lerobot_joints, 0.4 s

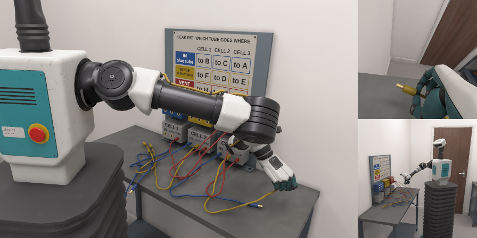R joints -36 80 95 44 -83 168, 228 -685 80, 19 -25 -95, -80 -59 0, 0, tips 18 35 106, 20 55 108, 6 45 63, -10 43 56, -22 42 51. Torso joints 442. Base. Camera -591 -389 636, 93 9 -36, 10 -99 1
{"j1.pos": -36.4, "j2.pos": 79.7, "j3.pos": 95.5, "j4.pos": 44.4, "j5.pos": -83.5, "j6.pos": 168.2, "grip.pos": 0, "thumb_x.pos": 17.9, "thumb_y.pos": 35.4, "thumb_z.pos": 106.3, "index_x.pos": 19.6, "index_y.pos": 55.0, "index_z.pos": 107.9, "middle_x.pos": 6.1, "middle_y.pos": 45.1, "middle_z.pos": 62.7, "ring_x.pos": -9.9, "ring_y.pos": 43.0, "ring_z.pos": 55.8, "little_x.pos": -21.8, "little_y.pos": 41.6, "little_z.pos": 50.9, "t1.pos": 441.7, "forward.pos": 0.0, "left.pos": 0.0, "turn_left.pos": 0.0}

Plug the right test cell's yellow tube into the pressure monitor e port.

{"j1.pos": -38.0, "j2.pos": 81.4, "j3.pos": 95.9, "j4.pos": 45.8, "j5.pos": -82.3, "j6.pos": 169.6, "grip.pos": 0, "thumb_x.pos": 18.2, "thumb_y.pos": 40.0, "thumb_z.pos": 104.1, "index_x.pos": 20.1, "index_y.pos": 50.7, "index_z.pos": 105.7, "middle_x.pos": 6.1, "middle_y.pos": 45.1, "middle_z.pos": 63.2, "ring_x.pos": -10.2, "ring_y.pos": 42.5, "ring_z.pos": 55.8, "little_x.pos": -21.4, "little_y.pos": 41.6, "little_z.pos": 50.8, "t1.pos": 441.7, "forward.pos": 1.4, "left.pos": 3.8, "turn_left.pos": -0.1}
